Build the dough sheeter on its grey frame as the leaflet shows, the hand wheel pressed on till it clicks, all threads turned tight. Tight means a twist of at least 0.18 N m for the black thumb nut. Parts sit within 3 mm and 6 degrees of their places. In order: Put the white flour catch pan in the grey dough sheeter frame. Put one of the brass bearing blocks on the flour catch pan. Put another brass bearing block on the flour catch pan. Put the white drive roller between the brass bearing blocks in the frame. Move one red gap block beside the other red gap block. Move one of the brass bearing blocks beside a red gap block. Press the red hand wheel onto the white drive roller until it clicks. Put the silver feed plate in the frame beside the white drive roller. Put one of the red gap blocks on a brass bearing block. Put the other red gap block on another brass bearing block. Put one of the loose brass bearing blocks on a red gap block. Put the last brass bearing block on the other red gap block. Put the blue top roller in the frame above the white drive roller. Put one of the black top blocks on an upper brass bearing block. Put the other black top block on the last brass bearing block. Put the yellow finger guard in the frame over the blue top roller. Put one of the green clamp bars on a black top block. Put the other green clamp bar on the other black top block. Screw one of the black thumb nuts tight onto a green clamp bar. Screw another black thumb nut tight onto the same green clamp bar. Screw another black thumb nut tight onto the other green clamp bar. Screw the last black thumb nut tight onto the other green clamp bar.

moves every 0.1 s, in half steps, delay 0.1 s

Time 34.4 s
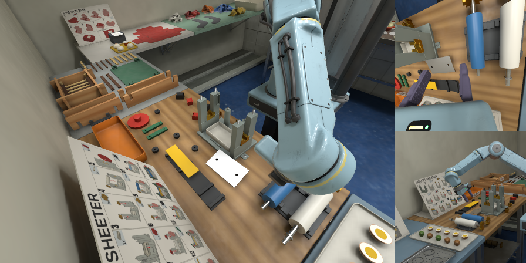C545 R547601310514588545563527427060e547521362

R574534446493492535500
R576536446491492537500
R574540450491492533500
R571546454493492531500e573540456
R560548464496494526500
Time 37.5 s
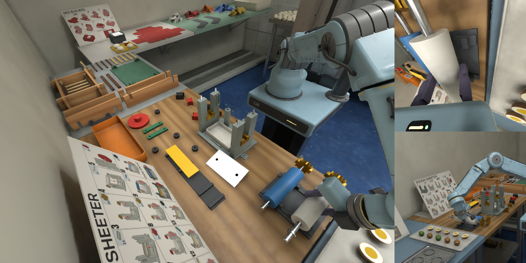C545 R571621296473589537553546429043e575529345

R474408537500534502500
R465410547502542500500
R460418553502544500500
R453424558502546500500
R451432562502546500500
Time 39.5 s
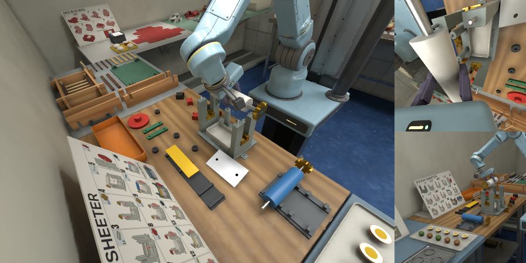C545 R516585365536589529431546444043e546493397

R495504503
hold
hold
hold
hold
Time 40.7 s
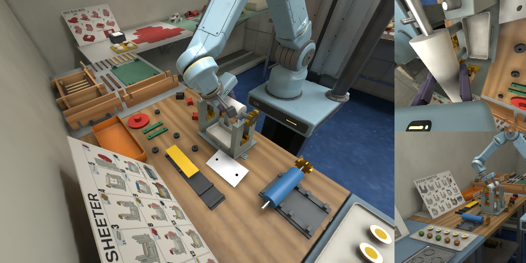C545 R514594367538588528431547445043e541497396

R500558500
R500554500
R500550500
R500536502
R500520500
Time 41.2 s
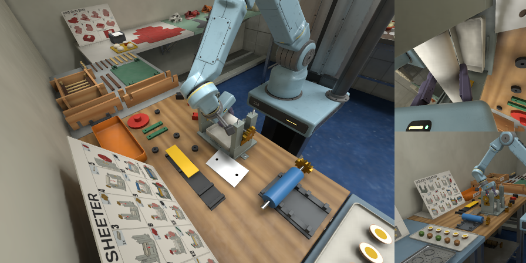C545 R514611367538588529431547445043e535505391

R502512500
R500510500
R500510500
R500510500
R500514500
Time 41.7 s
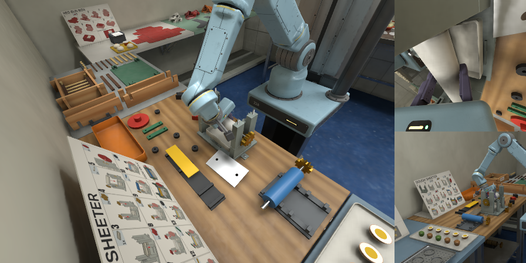C545 R514616367537588528431547445043e533507389

R500514500
R500508500
hold
hold
R500504500500500502511
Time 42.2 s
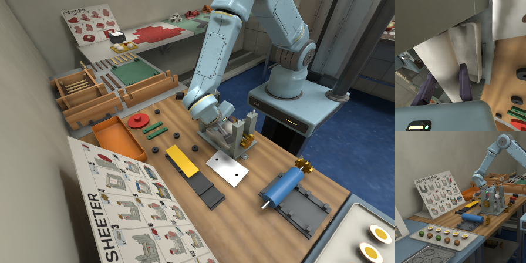C545 R514618367538588529431548446043e532509388

hold
hold
hold
R498494500
R493486495
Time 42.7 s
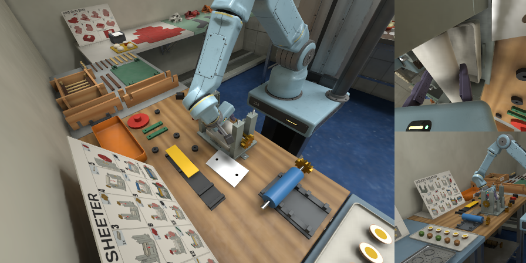C545 R514619367537588529431547446054e532509388

R487472490
R480456485
R476442482498500500500
R476432484498498500500e509480522
R470422496492492499500e510474532
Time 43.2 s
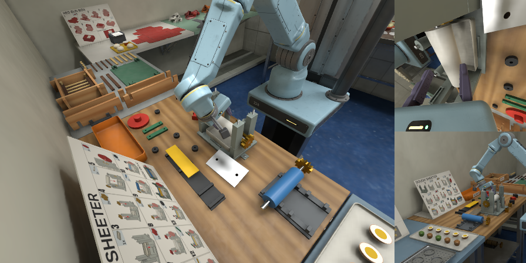C545 R510607363537588528431547445054e534506389

R462418511484486496500
R456420528480482495500
R451434545478480497500
R446454563476478497488
R445480575476478497500
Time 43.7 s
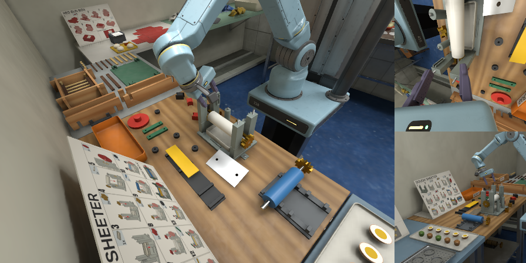C545 R498587371536591519441538428054e536498402

R446506577476478497500
R455530576477478495500
R461552573477478495500
R466564566476478497500e456526554
R473576559476478497500e450534555
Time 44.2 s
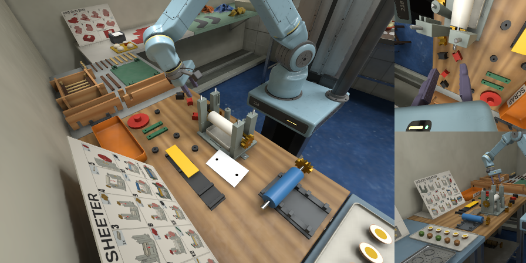C545 R485594391537593506460521411042e529499416

R480582552476478497500
R486588542478480497500
R495590534480482497500
R501582522484486498500
R506566513492492501500
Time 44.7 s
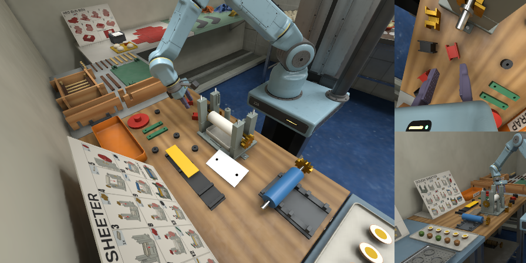C545 R481617404540591494479502402042e515511429

R505540505498498502500
R504518501
R500504502500500500500
hold
hold
hold
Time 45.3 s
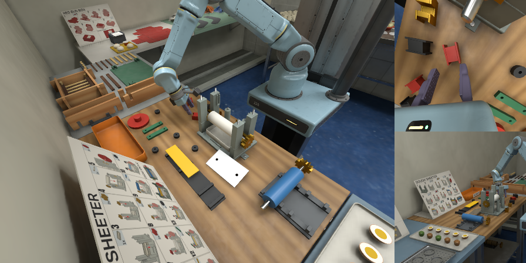C545 R482625405540591492481500402042e511516431

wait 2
R505510497
R511520494
R513526496
R512526498500500502500
R510522499
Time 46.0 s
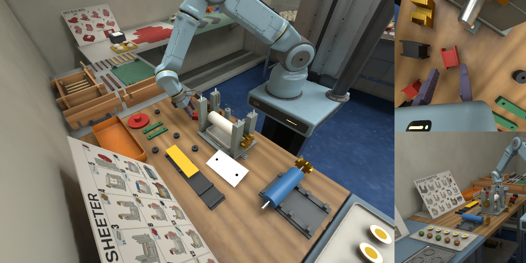C545 R484628404540591492481500402042e510518431

R508516501
hold
hold
R500500500
R500500500500500500460
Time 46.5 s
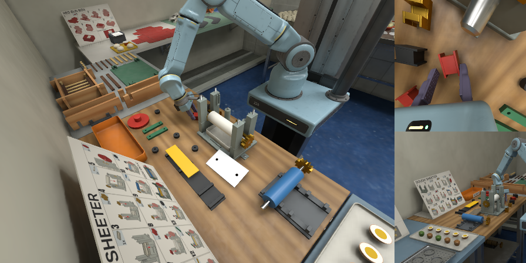C545 R486632404539592492481500402042e509519430

R500500500500500500460
R500500500500500500460
hold
hold
hold
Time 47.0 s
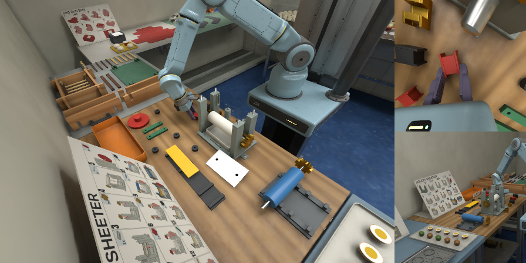C545 R486632404539592492481500402027e509519430

R500490502
R497474504
R484466514
R463470533
R451488545e489516533
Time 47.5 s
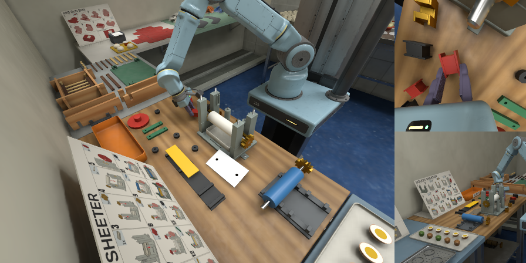C545 R483627406539592492481500402027e511516431

R449508547e479530531
R461524535
R479530517500500500500
R495528505
R500520502
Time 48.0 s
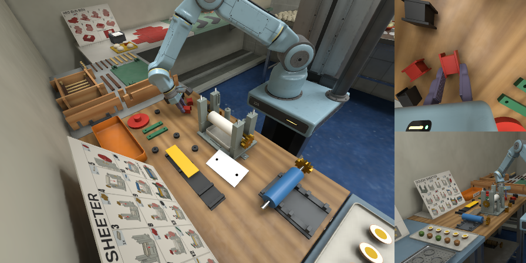C545 R474631415540591492481500402027e507523437

R500510500
hold
hold
R500504500500500500511
hold
hold
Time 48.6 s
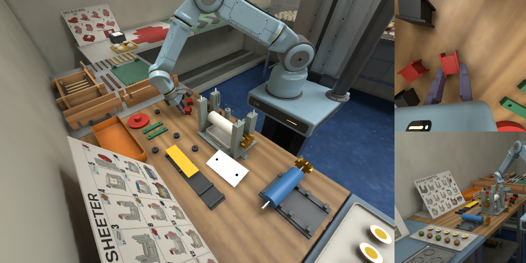C545 R474632416540592492481500402027e506524437

hold
R498494500
R492484497
R486466498
R482444501
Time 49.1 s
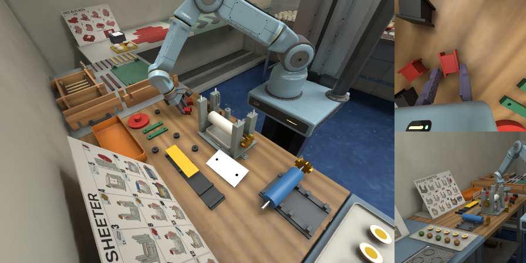C545 R473631415539592492481500402038e506524437

R488424498498494502500
R504410486497488504500
R526410475497482506500
R543412466497478508500
R556420462497474510500
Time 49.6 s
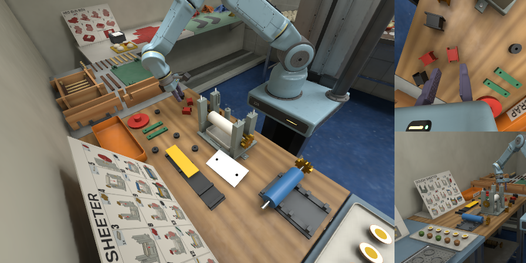C545 R473610413537593494489498401038e515511435

R565428457497474510500
R569438453497474508517e568442490
R574444452497474508500
R580450449495474507500
R583458445495474507500
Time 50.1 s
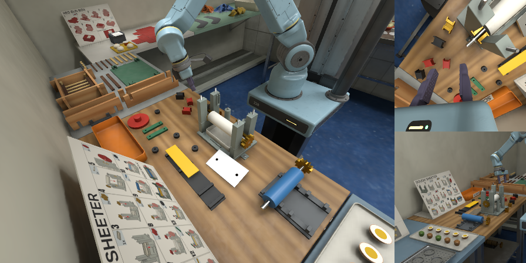C545 R491591400529596499514495401050e534493431

R585468446497474508500
R585476446497476508500
R587484444495476509500
R587494444495474509500
R589504444497474508500
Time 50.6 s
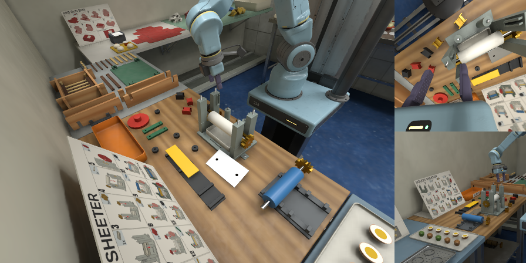C545 R514583385521598502538493408055e553483426

R589510444497476508500
R587518446497476510500
R587524446497474510500
R585530446495474507500
R585534446495474507500
